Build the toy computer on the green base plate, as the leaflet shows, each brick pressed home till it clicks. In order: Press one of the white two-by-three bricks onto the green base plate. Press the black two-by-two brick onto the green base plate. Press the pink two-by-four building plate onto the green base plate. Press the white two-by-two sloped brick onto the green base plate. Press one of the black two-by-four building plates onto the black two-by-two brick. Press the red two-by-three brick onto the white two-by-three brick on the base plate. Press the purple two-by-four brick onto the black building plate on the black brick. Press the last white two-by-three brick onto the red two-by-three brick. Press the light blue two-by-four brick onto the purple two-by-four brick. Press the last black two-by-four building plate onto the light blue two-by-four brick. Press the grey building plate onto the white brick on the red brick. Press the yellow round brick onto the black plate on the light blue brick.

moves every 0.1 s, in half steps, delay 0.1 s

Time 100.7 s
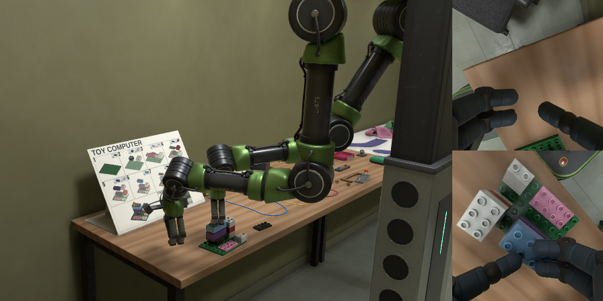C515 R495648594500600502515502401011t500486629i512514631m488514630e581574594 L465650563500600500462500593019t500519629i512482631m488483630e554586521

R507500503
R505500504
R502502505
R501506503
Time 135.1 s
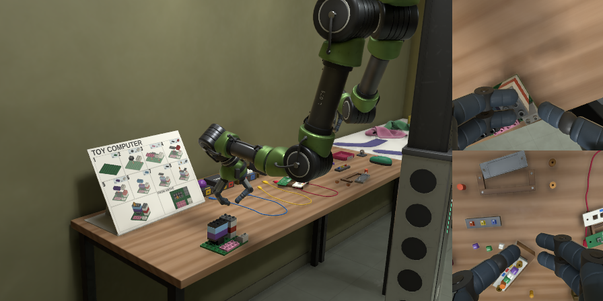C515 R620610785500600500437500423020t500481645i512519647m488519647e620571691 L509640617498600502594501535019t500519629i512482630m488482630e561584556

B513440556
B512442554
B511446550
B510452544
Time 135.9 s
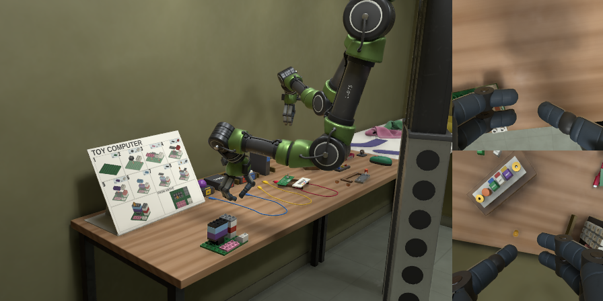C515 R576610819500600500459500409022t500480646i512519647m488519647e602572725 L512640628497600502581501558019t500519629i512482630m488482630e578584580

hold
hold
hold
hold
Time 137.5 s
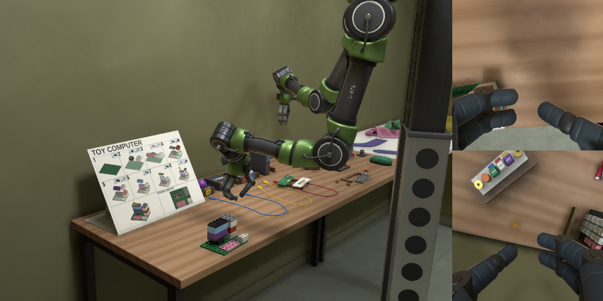C515 R573611823499600498460498409022t500480646i512519647m488519647e601569731 L513639624497600503577501564019t500519629i512482630m488482630e583585579

R492522562486504507500 L521448368508444507500
R494516552489504506500 L523442358507438509500
R498508532492502503500 L523440354507436509500
R498502514 L521440353506436511500
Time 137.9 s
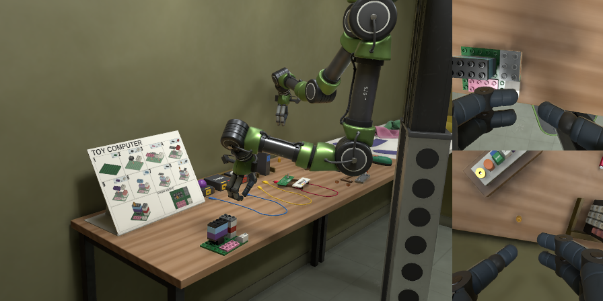C515 R572615832495599490458489410022t500480646i512519647m488519647e599559742 L516630603491599506553500585019t500519629i512482630m488482630e598586573

L521440353506436513500
L521440353504436512500
L522442356502438512500
L521444364500442511500
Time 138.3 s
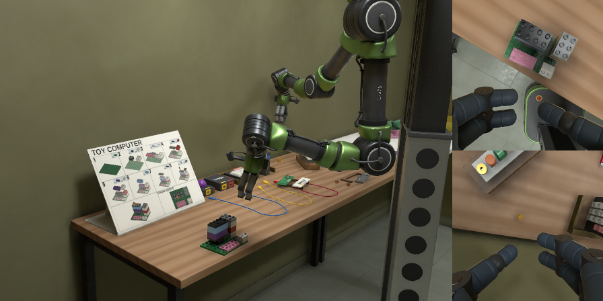C515 R572615834495599489458488410022t500480646i512519647m488519647e598558743 L519620580482598505520499598019t500519629i512482630m488482630e609585577

L518454386500450511500
L514466413499462508500
L508480447
L502490473499490502500
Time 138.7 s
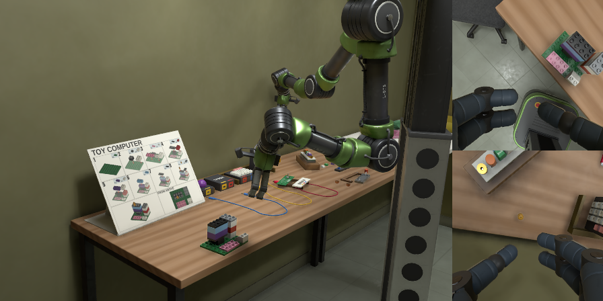C515 R572615834495599489458488410022t500480646i512519647m488519647e598558743 L522613562476597500493499600019t500519629i512482630m488482630e610584581

hold
hold
L502500496
hold
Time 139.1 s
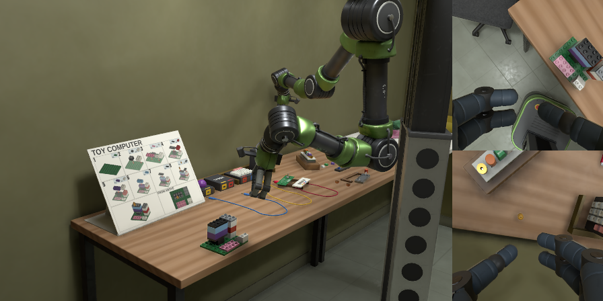C515 R571615834495599489458488410022t500480646i512519647m488519647e598558743 L522612560476597499490499600019t500519629i512482630m488482630e610584581

R502500496 L503502497
R502510496e500512500 L503512499e502512501
R502524496e500528500 L501526498e500526500
R501542498e500542500 L501542498e500542500
R501554498e500550500 L501556498e502550501
R501560498e500554500 L501564498e504554502
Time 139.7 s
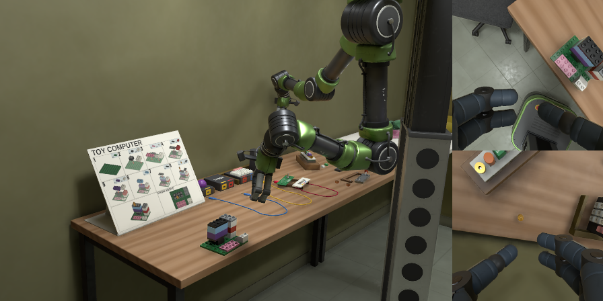C515 R571620834495599489458488410022t500480646i512519647m488519647e598563743 L522617560476597499490499600019t500519629i512482630m488482630e610590581

R501562498e500556500 L501564498e504554502
R503558497e500556500 L502560496e502556501
R503554497e500556500 L503556497e502556501
R503550497e500556500 L503554497e500556500
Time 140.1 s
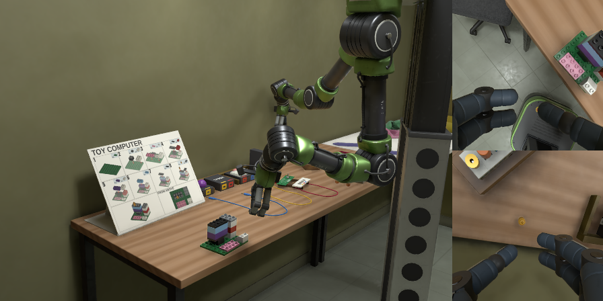C515 R571630834495599489458488410022t500480646i512519647m488519647e598573743 L522627560476597499490499600019t500519629i512482630m488482630e610599581

R501550498e500554500 L501554498e500556500
R501550498e500554500 L501554498e500556500
R501552498e499554502 L501554498e500556500
R501552498e500556500 L502554496e500556500
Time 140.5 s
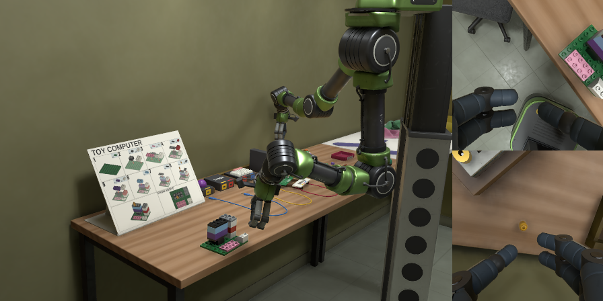C515 R572639834495599489458488410022t500480646i512519647m488519647e598582743 L522636560476597499490499600019t500519629i512482630m488482630e610608581

R501552498e500556500 L502554496e500556500
R501554498e500556500 L501556498e500556500
R501548498e500556500 L501552498e500556500
R501538498e500552500 L501540498e497554497
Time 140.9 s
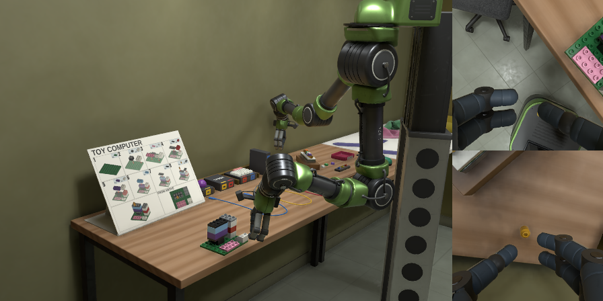C515 R571649834495599489458488410022t500480646i512519647m488519647e598591743 L522645560476597499490499600019t500519629i512482630m488482630e610617581

R501522498e500536500 L501524498e496536498
hold
hold
hold
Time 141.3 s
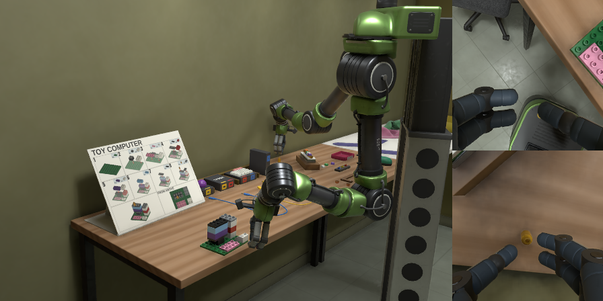C515 R571653834495599489458488410022t500480646i512519647m488519647e598596743 L522649560476597499490499600019t500519629i512482630m488482630e610622581

R503518497
R502538496
R502546496
R501540498501500503500t500505500i500495500m500495500
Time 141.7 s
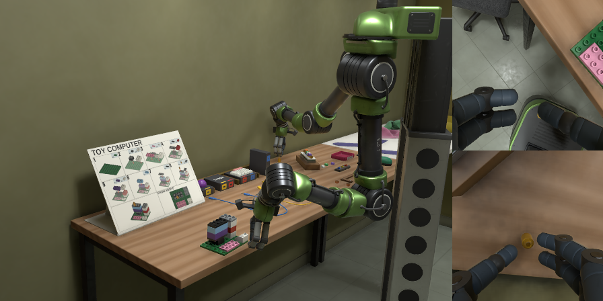C515 R572657833495599489458488410022t500480646i512519647m488519647e598595743 L522650560476597499490499600019t500519629i512482630m488482630e610622581

R501524498i500494500m500494500
R503514499t500505500
Rt500505500i500494500m500494500
Rt500505500i500494500m500494500
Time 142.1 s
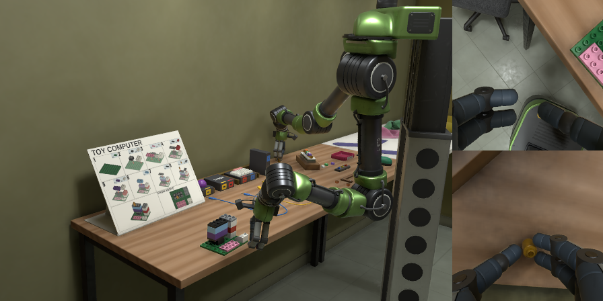C515 R572661834494599489458488410010t500486646i512513647m488513647e599595743 L522650560476597499490499600019t500519629i512482630m488482630e610622581

R501498498t500505500i500494500m500494500
Rt500501499i500498499m500498499
Rt500507497i500495497m500494497
Rt500512494i500491495m500490495
